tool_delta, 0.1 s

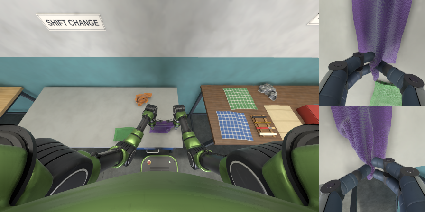R 143 934 340, 0 99 17, 0 -17 99, 0, tips 0 -10 143, 12 8 146, -12 7 145. L -59 931 340, 0 99 17, 0 17 -99, 0, tips 0 11 144, 12 -3 146, -12 -4 145. Base. Head 0 60. Camera 1822, 0 87 50, 100 0 0

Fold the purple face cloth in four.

R510510477491500500499t500529481i500475486m500477487 L489490479509500500500t500471482i500524486m500522488 B500500500
